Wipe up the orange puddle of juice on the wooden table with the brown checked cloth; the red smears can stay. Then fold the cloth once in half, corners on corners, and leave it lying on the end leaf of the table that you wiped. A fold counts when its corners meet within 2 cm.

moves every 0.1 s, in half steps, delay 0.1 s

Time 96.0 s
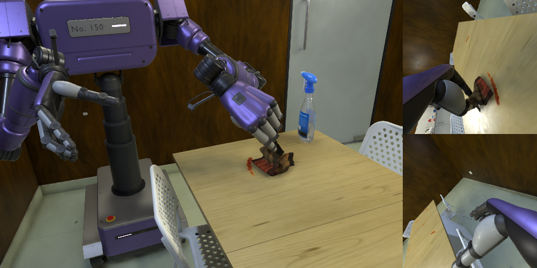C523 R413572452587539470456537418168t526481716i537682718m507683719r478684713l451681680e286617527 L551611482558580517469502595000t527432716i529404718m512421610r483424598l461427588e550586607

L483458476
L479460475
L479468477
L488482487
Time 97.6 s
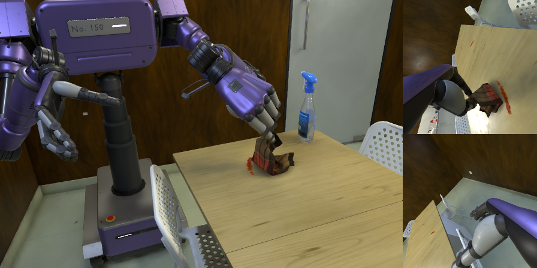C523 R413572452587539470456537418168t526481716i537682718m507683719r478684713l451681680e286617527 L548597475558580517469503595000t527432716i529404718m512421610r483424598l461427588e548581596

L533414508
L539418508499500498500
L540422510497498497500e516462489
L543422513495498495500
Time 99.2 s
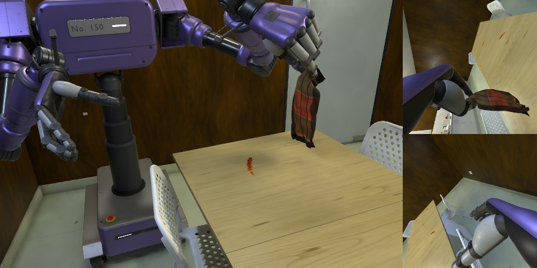C523 R413572452587539470456537418168t526481716i537682718m507683719r478684713l451681680e286617527 L579549482564576510470513594000t527432716i528404718m512421610r483424598l461427588e563558602

hold
hold
hold
hold
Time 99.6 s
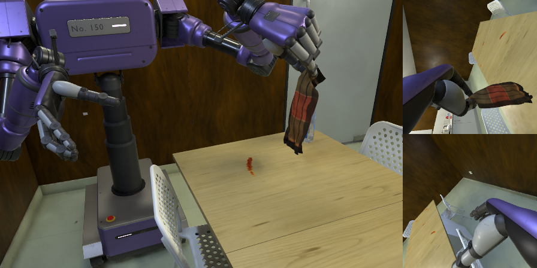C523 R413572452587539470456537418168t526481716i537682718m507683719r478684713l451681680e286617527 L579549483564576510470514594000t527432716i528404718m512421610r483424598l461427588e563558602

hold
hold
L499498502498500501500
hold
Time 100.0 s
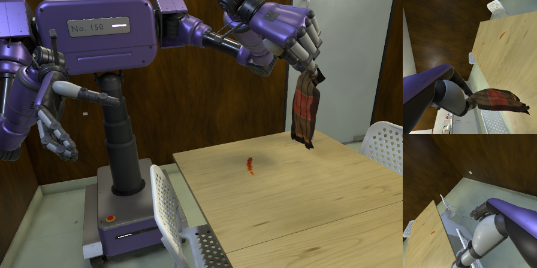C523 R413572452587539470456537418168t526481716i537682718m507683719r478684713l451681680e286617527 L579549482564576510469514594000t527432716i528404718m512421610r483424598l461427588e563558602

hold
hold
hold
hold
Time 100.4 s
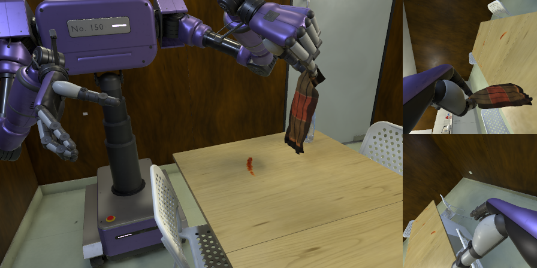C523 R413572452587539470456537418168t526481716i537682718m507683719r478684713l451681680e286617527 L579549482564576509470514594000t527432716i528404718m512421610r483424598l461427588e564558602

hold
hold
hold
hold
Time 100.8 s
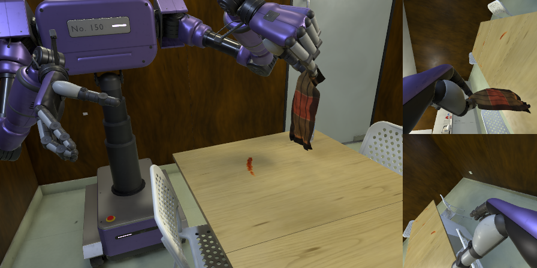C523 R413572452587539470456537418168t526481716i537682718m507683719r478684713l451681680e286617527 L579549482564576509469514594000t527432716i528404718m512421610r483424598l461427588e564558602

hold
hold
hold
hold
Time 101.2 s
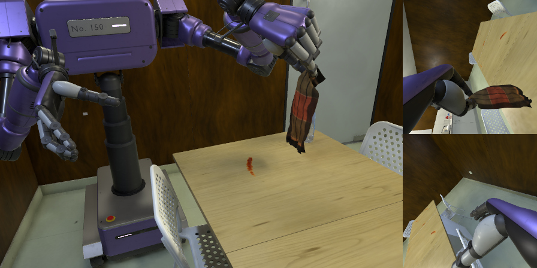C523 R413572452587539470456537418168t526481716i537682718m507683719r478684713l451681680e286617527 L579549482564576509469514594000t527432716i528404718m512421610r483424598l461427588e564558602

hold
hold
hold
hold
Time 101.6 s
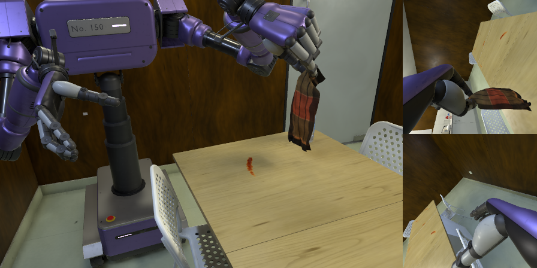C523 R413572452587539470456537418168t526481716i537682718m507683719r478684713l451681680e286617527 L579549482564576509469514594000t527432716i528404718m512421610r483424598l461427588e564558602

hold
hold
hold
hold
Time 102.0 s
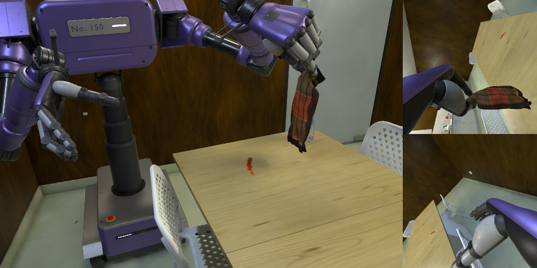C523 R413572452587539470456537418168t526481716i537682718m507683719r478684713l451681680e286617527 L579549482564576509469514594000t527432716i528404718m512421610r483424598l461427588e564558602

hold
hold
hold
hold
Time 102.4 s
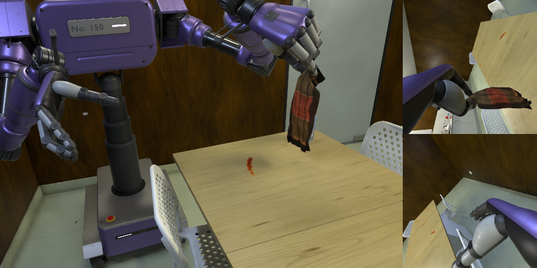C523 R413572452587539470456537418168t526481716i537682718m507683719r478684713l451681680e286617527 L579549482564576509469514594000t527432716i528404718m512421610r483424598l461427588e564558602

hold
hold
hold
hold
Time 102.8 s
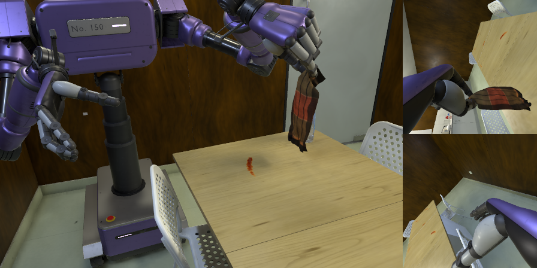C523 R413572452587539470456537418168t526481716i537682718m507683719r478684713l451681680e286617527 L579549482564576509469514594000t527432716i528404718m512421610r483424598l461427588e564558602

L501430502e494464462
L501384502
L497464503
L493608504
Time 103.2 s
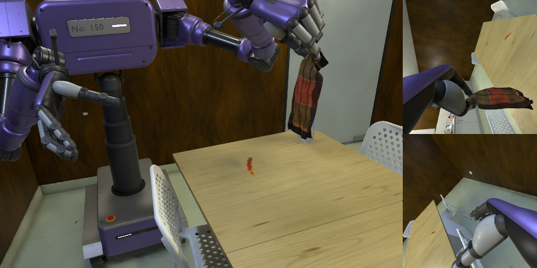C523 R413572452587539470456537418168t526481716i537682718m507683719r478684713l451681680e286617527 L579534482565576509469515594000t527432716i528404718m512421610r483424598l461427588e564551598

L504650501
L506516500e495508495
L493362506e494434439
L488364508
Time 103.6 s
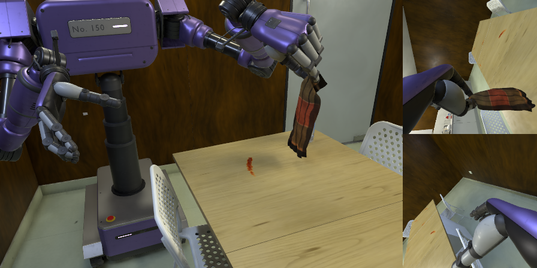C523 R414572452587539470455537419168t526481716i537682718m507683719r478684713l451681680e286618527 L580548482566575510469515594000t527432716i528404718m512421610r483424598l461427588e564560604

L497524503
L507662496
L506608500
L497440505
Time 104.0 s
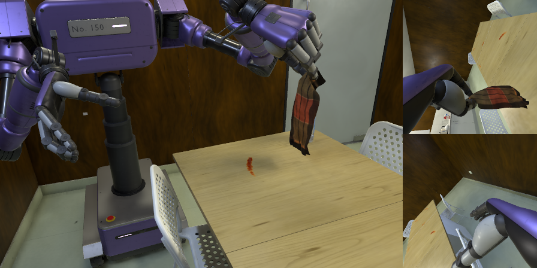C523 R414573452587540471455537419168t526481716i537682718m507683719r478684713l451681680e286618527 L580556482564576510469514594000t527432716i528404718m512421610r483424598l461427588e564561604

L489330507e491420430
L491422505
L502574499
L506620498
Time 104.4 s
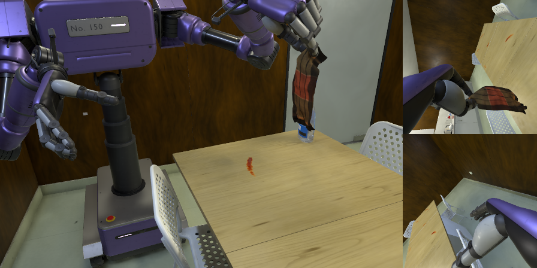C523 R413571453587539470456537418168t526481716i537682718m507683719r478684713l451681680e286617528 L578537483564577509470515594000t527432716i528404718m512421609r483424598l461427588e564550597

L502558501
hold
hold
hold
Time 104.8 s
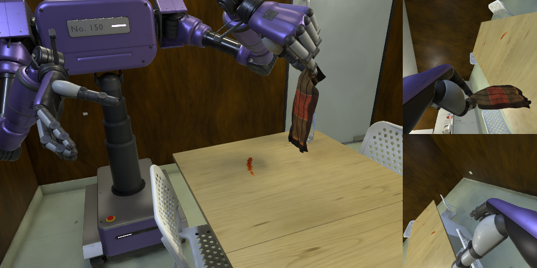C523 R413571453587539470456537418168t526481716i537682718m507683719r478684713l451681680e286617527 L578547483565576509470515594000t527432716i528404718m512421609r483424598l461427588e564558602

hold
hold
hold
hold
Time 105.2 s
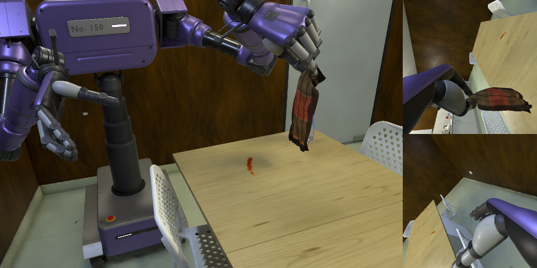C523 R413572453587539470456537418168t526481716i537682718m507683719r478684713l451681680e286617527 L579549483564576509470515594000t527432716i528404718m512421609r483424598l461427588e564558602

hold
hold
hold
hold
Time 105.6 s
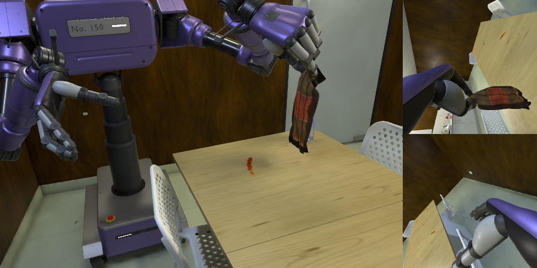C523 R413572452587539470456537418168t526481716i537682718m507683719r478684713l451681680e286617527 L579549483564576509469514594000t527432716i528404718m512421609r483424598l461427588e564558602

hold
hold
hold
hold
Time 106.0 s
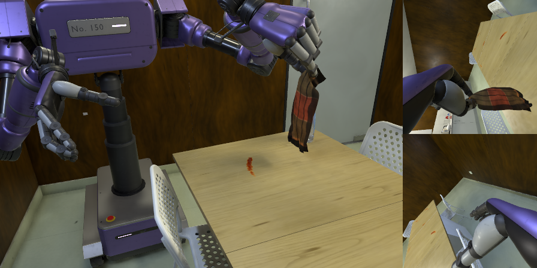C523 R413572452587539470456537418168t526481716i537682718m507683719r478684713l451681680e286617527 L579549482564576509469514594000t527432716i528404718m512421609r483424598l461427588e564558602

hold
hold
hold
hold
